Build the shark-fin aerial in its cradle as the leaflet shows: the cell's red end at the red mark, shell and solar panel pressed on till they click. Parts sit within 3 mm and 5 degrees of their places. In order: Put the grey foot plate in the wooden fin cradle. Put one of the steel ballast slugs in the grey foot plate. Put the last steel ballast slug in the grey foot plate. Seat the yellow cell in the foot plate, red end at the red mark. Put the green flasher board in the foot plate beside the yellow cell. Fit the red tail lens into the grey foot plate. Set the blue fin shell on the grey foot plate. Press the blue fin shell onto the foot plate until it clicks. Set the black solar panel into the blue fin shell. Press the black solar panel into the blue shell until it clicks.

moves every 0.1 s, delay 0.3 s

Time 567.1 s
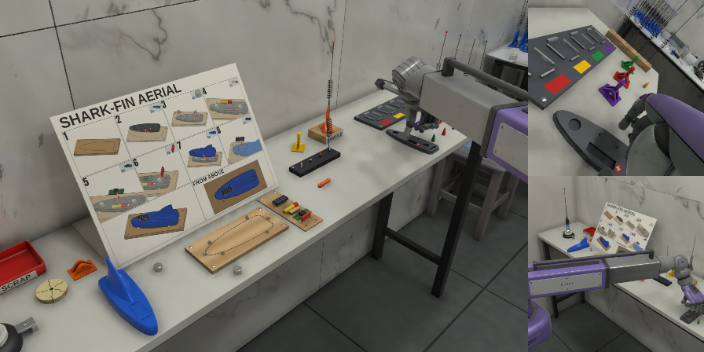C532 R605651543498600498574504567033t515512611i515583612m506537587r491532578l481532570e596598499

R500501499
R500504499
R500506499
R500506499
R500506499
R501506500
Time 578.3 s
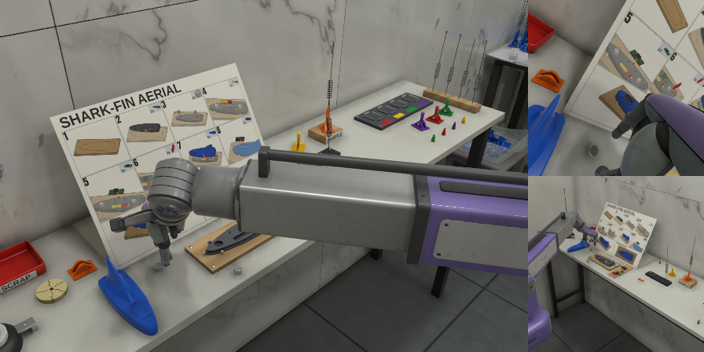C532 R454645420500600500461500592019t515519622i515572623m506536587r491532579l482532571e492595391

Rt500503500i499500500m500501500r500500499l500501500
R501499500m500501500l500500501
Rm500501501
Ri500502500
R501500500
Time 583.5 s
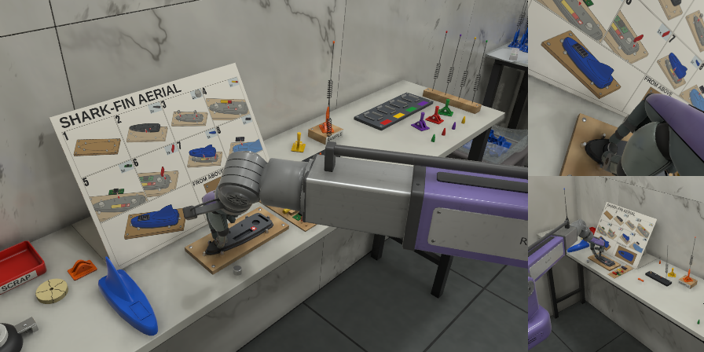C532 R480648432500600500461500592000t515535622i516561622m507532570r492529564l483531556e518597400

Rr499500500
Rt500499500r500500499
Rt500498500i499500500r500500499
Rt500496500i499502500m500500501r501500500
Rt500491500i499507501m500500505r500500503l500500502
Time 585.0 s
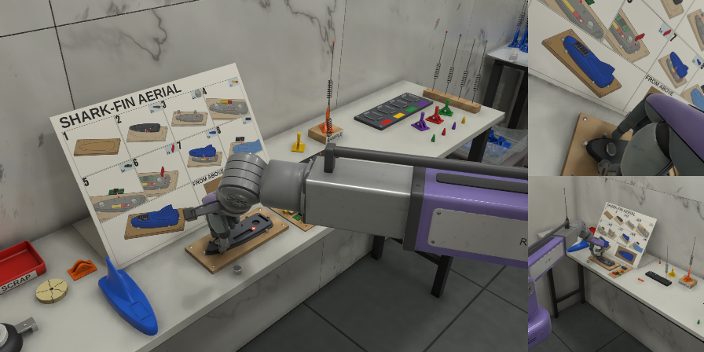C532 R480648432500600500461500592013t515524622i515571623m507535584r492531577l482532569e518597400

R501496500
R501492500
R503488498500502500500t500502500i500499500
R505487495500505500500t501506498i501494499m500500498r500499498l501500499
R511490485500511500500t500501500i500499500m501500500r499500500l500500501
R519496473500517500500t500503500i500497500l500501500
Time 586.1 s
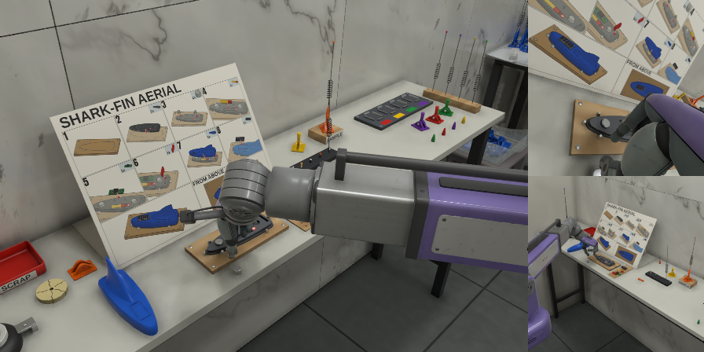C532 R488645420499600500488500599003t516531621i516563622m506536585r491531577l482532569e520594387

hold
hold
hold
R500500500499500499500
R499501499
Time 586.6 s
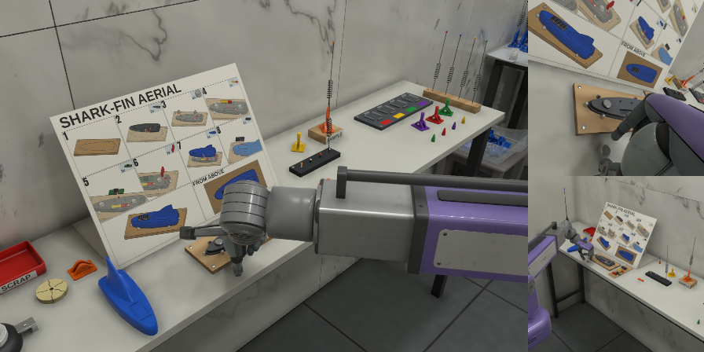C532 R490648417500600501495499600011t515526622i515569623m506537586r492531578l482532571e520597385

R499505499
R500509499
R501508500
R501505500
hold
R501501500
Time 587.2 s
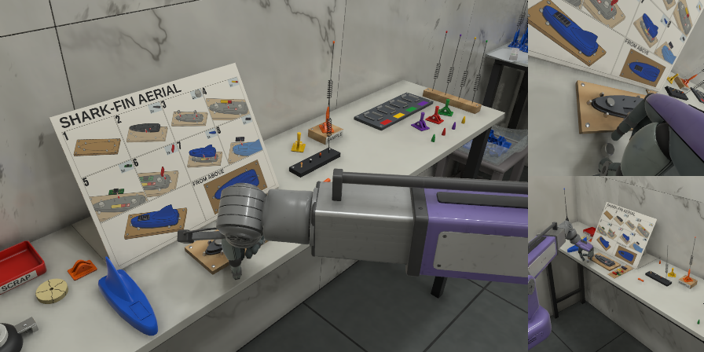C532 R489651417501600500495500600011t515526622i515569623m506537586r492531578l482532571e519600385

Rt500502500
Rt500506500i500497500
hold
Rt500505500i500497500
Rt500504500i500496499
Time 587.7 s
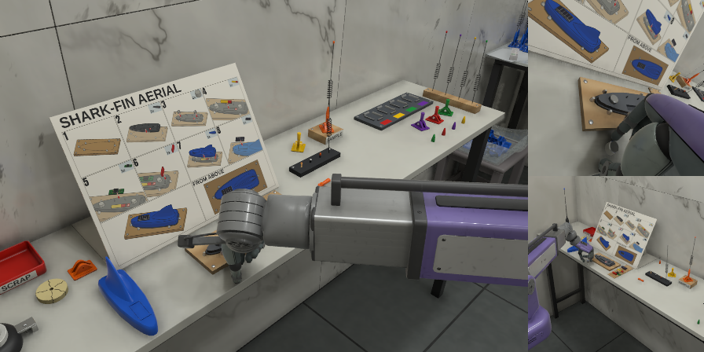C532 R489653417500600500495500600010t515527622i515569623m506537586r492531578l482532571e519600384

Rt500504500i501495499
Rt500504500i500498500
Rt500504500i500503501
R501499501t501504498i500501500m500499500r500500499l501500500
Rt501507497i501494499m500498496r500499496l501499497
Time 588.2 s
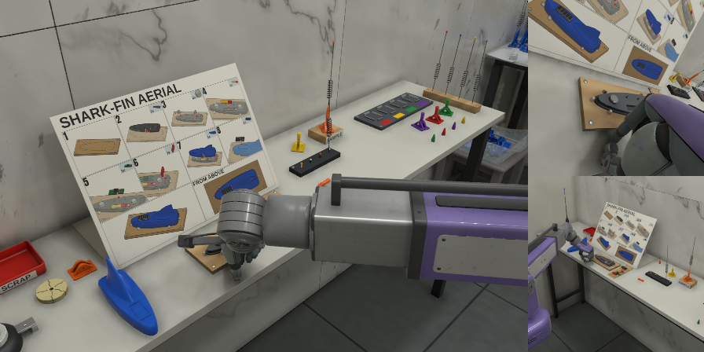C532 R489652417501600500495500600001t515534622i516563622m506537586r492531578l482532571e519600384

Rt500504498i500497499l502499496
Rt500504499i500496500m500498496r500499496
Rm500498496r500499496l502499496
Ri501495499m500498496r500499496l501499496
Rt501506498i501493499m501499496r500499496l501499496
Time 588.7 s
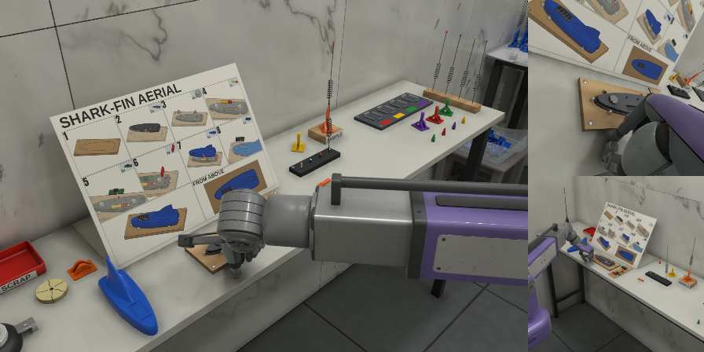C532 R489652417501600500495500600000t515537621i516565622m506535583r492530575l483531567e519600385

Rt501507498i501493499m501499496r500499496l501500497
R501496500t501508498i501493499m500499496r500499496l501500498
R501491500i501492499m500499496r500499496l501500498
R502486505500501500500t501509497m500499496r500499496l500500498
R505482513t501510497m500500496r500500496
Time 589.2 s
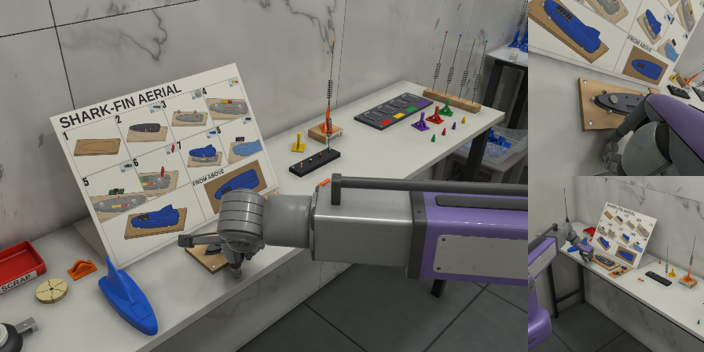C532 R490652417501600500495500600000t515537621i516564622m507533577r492529570l483530562e519600385

R508482527500502500500t501510496i501492498m500500497l500501498
R512485542500504500500m500500497r500500497
R514490551500504501500t501510496i501491498m500500498r500500497
R514494553501504501500i501490498
R513498548501503500500t502511496i502488497r500501498l501500500
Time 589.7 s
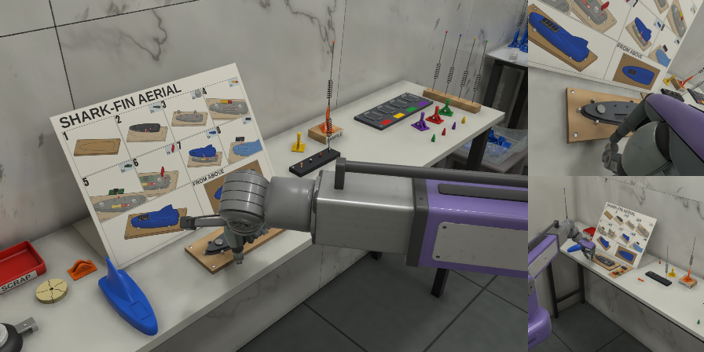C532 R492645424501600500498500600000t515538622i516564622m507532572r492528566l483530558e521594393

R510502537501503500500t502512496i502486497
R507506522t502514494i502485496
R504509510r499500498
R502507503
R501503500
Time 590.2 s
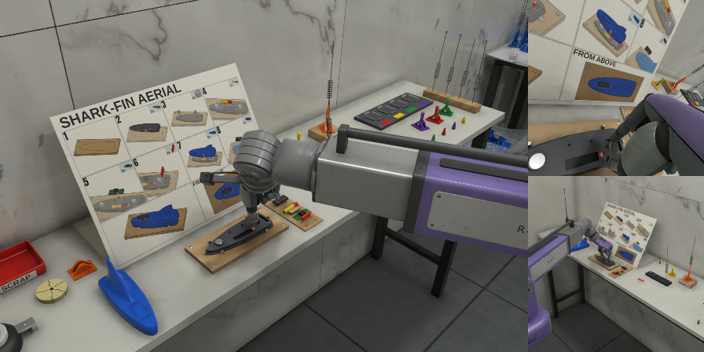C532 R497644447500600500503500600000t515538622i516563622m507532570r492529564l483531557e524594410

hold
hold
hold
R501501500
R501503500
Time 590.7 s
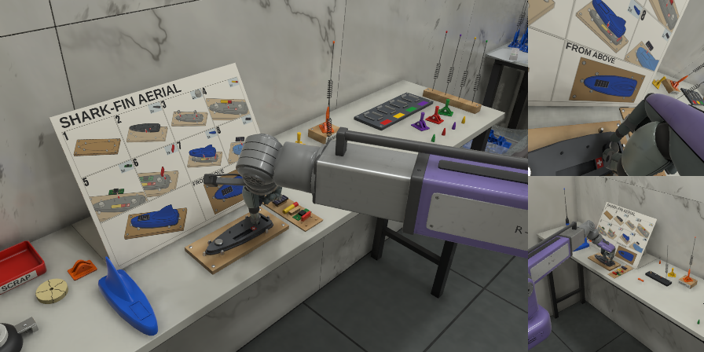C532 R498647448500600500504500600000t515538621i516563622m507532570r492529564l483531557e524596410

hold
R502501500t502511496i502489498r500500499
Rt501504499i501496499l500500501
Rt500499500i500500499r499500500l499500500
Ri499500500r499500500l501500500
Rt500499500i500501500r500500499l501500500
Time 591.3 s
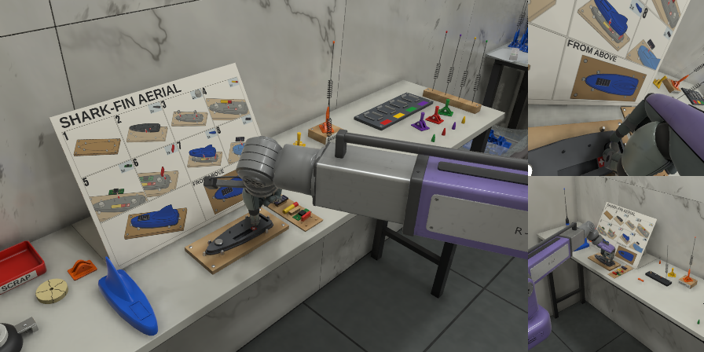C532 R498648448500600500504500600000t515539621i516564622m507532570r492529564l483531557e524597410

Rt500499500i500501500r501500500l501500500
Rt499496500i500503500
Rt500490500i500508500m500500503r500500503l500500502
Rt499485500i499509500m500502507r499499505l500500508
Rt500484501i500506500m500500509r499502509l500500507
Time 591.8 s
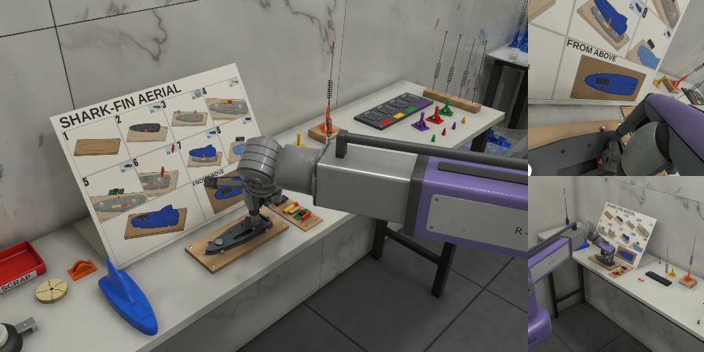C532 R498648448500600500504500600000t516537621i516566623m507532570r492529564l483531556e524597410

Rt500487501i500502500m499502510r499502507l500501509
Rt500491501i500499500m499503506r500501504
Ri500498500m500503506r500501503l500501505
Ri500497500m500501503r500501503l500502504
Rt500498501m500501503l500501502
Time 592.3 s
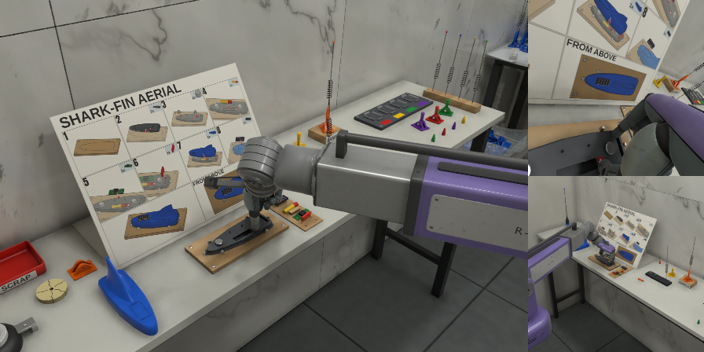C532 R498648448500600500504500600017t515522621i515574623m506533581r492530574l482531565e524597410

Rt499500501m500501502l500501502
Rt499501501l500500502
Rt499502501
R501498501
R501494501t500503500
R502489502500503500500t500499500i500504500
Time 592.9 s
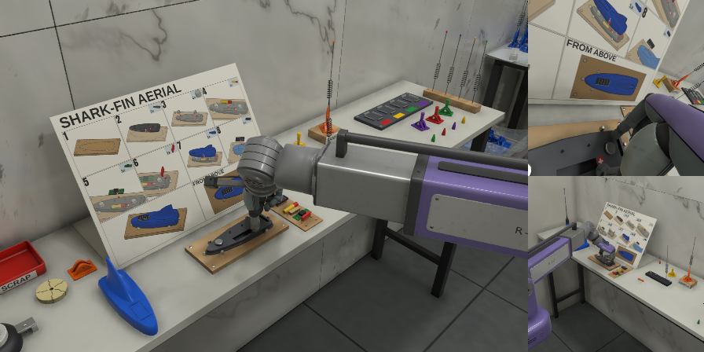C532 R498648448500600500504500600018t515520622i515571623m507536586r492531578l482532570e524597410

R504486503500507500500t500495499i499507500
R511489509500515500500t500491499i499510500
R521495518500523500500i500508500
R529499525500530500500
R534501529500534500500
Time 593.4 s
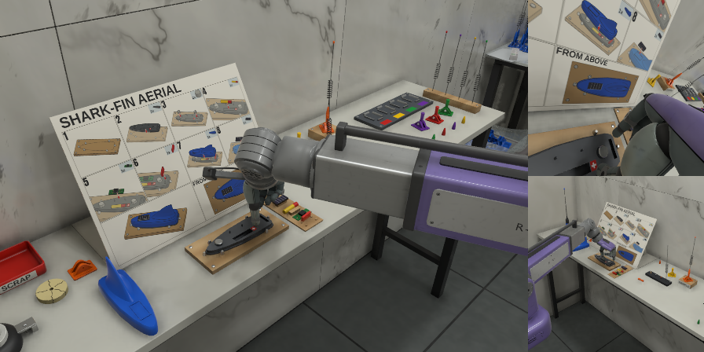C532 R500643450500600500514500599024t515517622i515577623m507537586r492531578l482532570e523593412

R532502527500533500500
R527503523500528499500
R519505516500521499500
R510508508500512499500
R504508502
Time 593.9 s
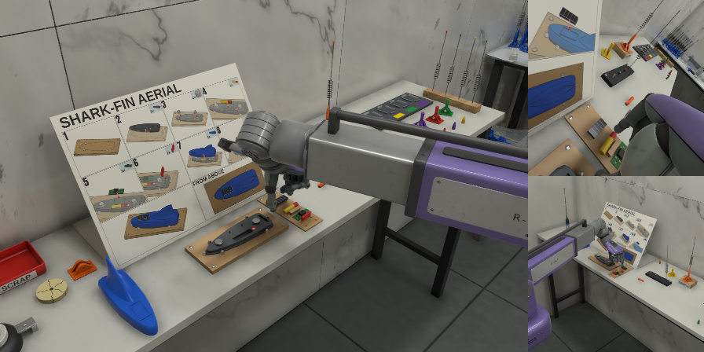C532 R514644462499600500563500578031t515513622i515582623m507537586r492531578l482532570e522594426

R501504500500501500500
hold
hold
R500500501500499500500
R500501501500498500500
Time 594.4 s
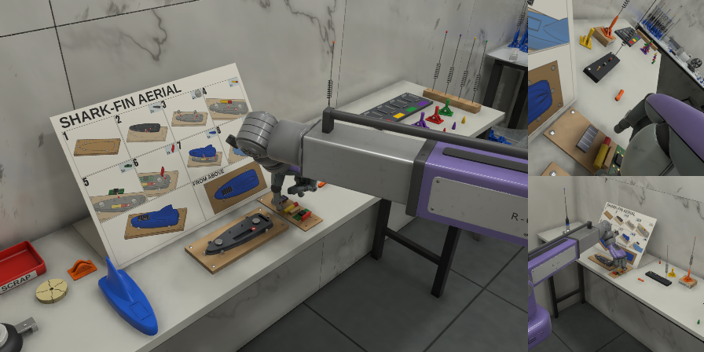C532 R517647464500600500571500571031t515513622i515582623m507537586r492531578l482532570e522596429

R500502501500498500500
R501504500
R501506500
R501508500
R501506500
R501504500
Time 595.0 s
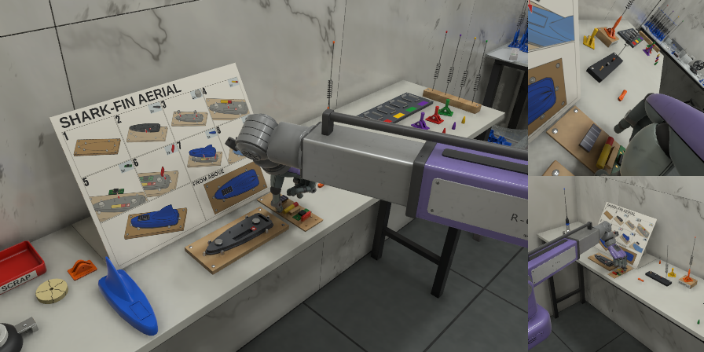C532 R516649465500600500569500572031t515513622i515582623m507537586r492531578l482532570e522598429

R501502500
hold
Rt501501500i500501500
Rt501504500i500498500
Rt500504500
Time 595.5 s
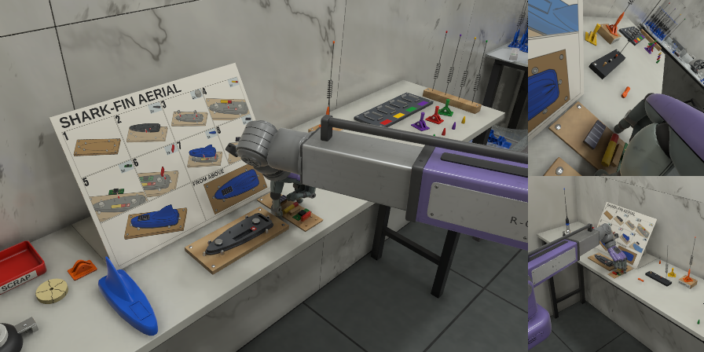C532 R516652465500600500569500572031t515513622i515582623m507537586r492531578l482532570e522600429

hold
Ri500497500
Rt500501500
Rt500501500
Rt500502500i500498500
Rt500502500
Rt500502500i500498500
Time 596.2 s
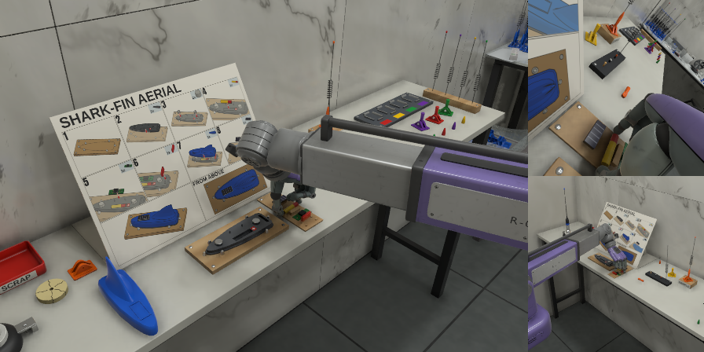C532 R516652465500600500569500572025t515517622i515578623m507537586r492531578l482532570e522600429

Rt500502500i500497500
Rt500503500i500493500
Rt500501500i500496500
Rt500507499i500490499m500499499r500500498l501500499
Rt501515497i501484498m500498496r500499496l501499497
Rt501520495i502481496l502499496
Rt502520495m500498496r500499496l502499496
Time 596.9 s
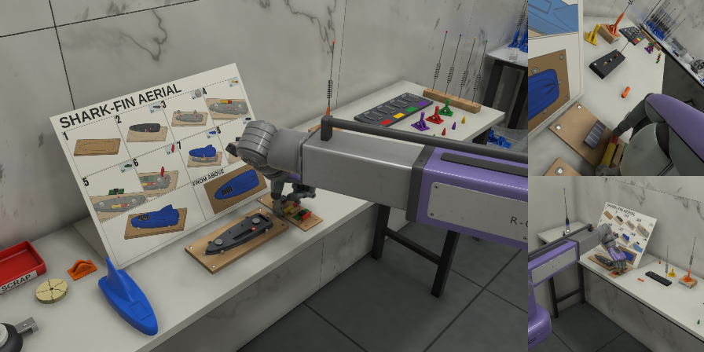C532 R516652465500600500569500572021t515519622i515574623m507536586r492531578l482532570e522600429

Rt502522494i503480496m500498496r500499496l502500496
Rm500498496r500499496l501499496
Rt501520495m500499496r500499496l501499496
Ri502479496m500499496r500499496l501499496
Rm500499496r500499496
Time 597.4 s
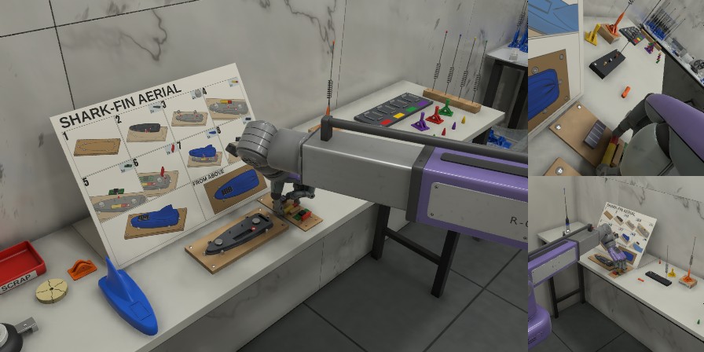C532 R516652465500600500569500572018t515520622i515573623m507533580r492530572l483531564e522600429

R501496500t502520495m500499496r500499496
R501491500m500499496r500499496l500501499
R497486496
R490482488500501500500m500500497r500500497l500501499
R479482477500502500500
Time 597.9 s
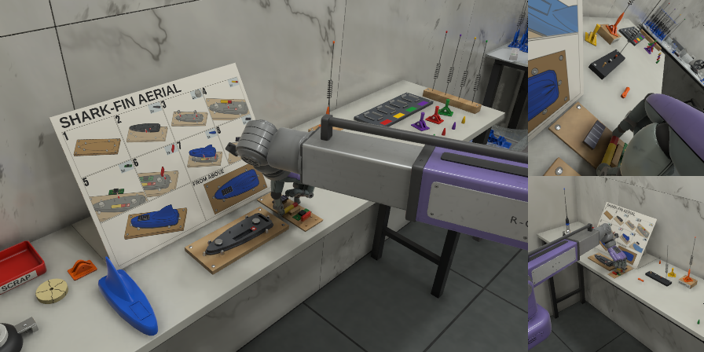C532 R516650465500600500569500572017t515520622i515573623m507532574r492528568l484530559e522599429

R469484467500503500500
R463487461m500501498r500500497l500501499
R462490460500502500500
R467495465500502500500
R474501472500502501500
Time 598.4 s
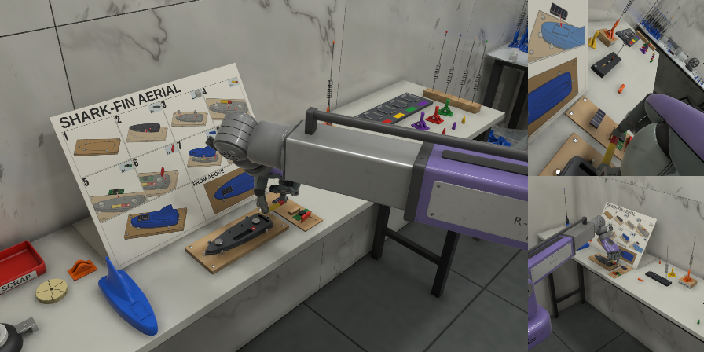C532 R504642452500600500572500570017t515520622i515573623m507532571r492528565l483531557e510592419

R484506483
R493509492499501500500
R499508498
hold
hold
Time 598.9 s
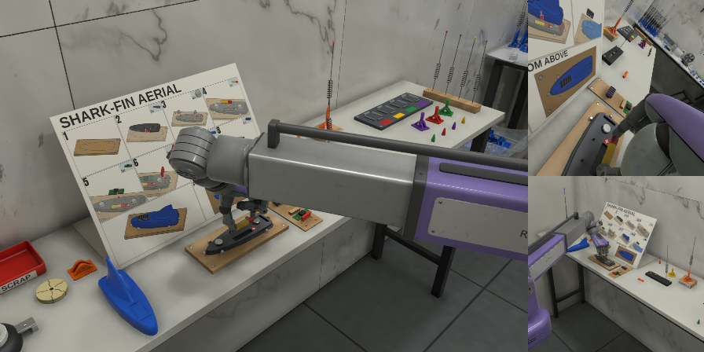C532 R492644440500600501573499568017t515520622i515573623m507533570r492528564l483531556e498593410

hold
hold
R501501501500499501500
R501504501
R501504501
R501502501
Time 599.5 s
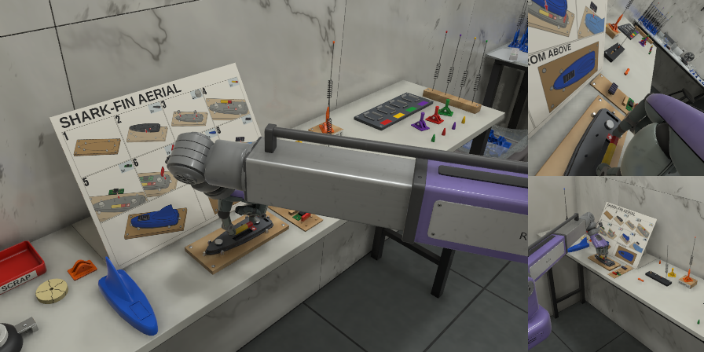C532 R492645440500600500573500568017t515520622i515573623m507533570r492528564l483531556e498594410

R501502500
R502503500
R501503500
R501502500t500515497i502484498
Rt500505499i501495499
